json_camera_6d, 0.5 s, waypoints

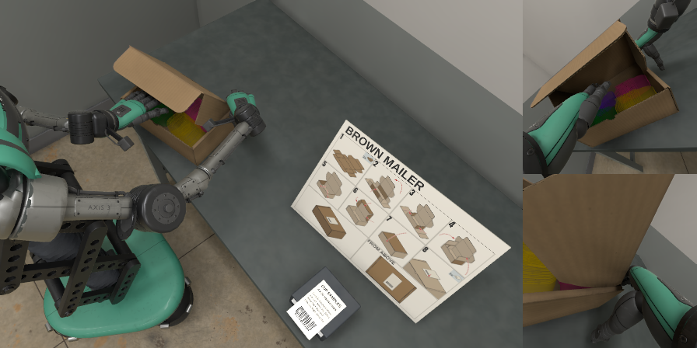R -79 -169 1143, -8 29 95, -23 -94 27, 96, tips 15 -13 123, 21 106 124, 4 106 125, -13 107 121, -28 105 102. L -312 -125 1052, 13 31 94, -49 85 -21, 30, tips 56 -103 74, 27 -143 97, 4 -154 102, -18 -144 97, -40 -123 85. Base. Camera 1794, 2 -49 -87
{"right": {"position": [-0.079, -0.169, 1.143], "rotation": [-0.971, 0.196, -0.138, -0.227, -0.936, 0.270], "gripper": 0.096, "thumb": [0.015, -0.013, 0.123], "index": [0.021, 0.106, 0.124], "middle": [0.004, 0.106, 0.125], "ring": [-0.013, 0.107, 0.121], "little": [-0.028, 0.105, 0.102]}, "left": {"position": [-0.312, -0.125, 1.052], "rotation": [0.862, 0.436, -0.260, -0.491, 0.845, -0.210], "gripper": 0.030, "thumb": [0.056, -0.103, 0.074], "index": [0.027, -0.143, 0.097], "middle": [0.004, -0.154, 0.102], "ring": [-0.018, -0.144, 0.097], "little": [-0.040, -0.123, 0.085]}, "base": [0.000, 0.000, 0.000]}

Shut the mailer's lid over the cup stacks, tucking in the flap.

{"right": {"position": [-0.079, -0.169, 1.144], "rotation": [-0.970, 0.203, -0.134, -0.234, -0.931, 0.279], "gripper": 0.096, "thumb": [0.015, -0.013, 0.123], "index": [0.021, 0.106, 0.123], "middle": [0.004, 0.106, 0.125], "ring": [-0.013, 0.106, 0.121], "little": [-0.028, 0.105, 0.103]}, "left": {"position": [-0.303, -0.161, 1.107], "rotation": [0.922, 0.237, -0.305, -0.328, 0.898, -0.294], "gripper": 0.029, "thumb": [0.055, -0.103, 0.075], "index": [0.027, -0.143, 0.096], "middle": [0.004, -0.154, 0.102], "ring": [-0.018, -0.145, 0.097], "little": [-0.040, -0.123, 0.085]}, "base": [0.000, 0.000, 0.000]}
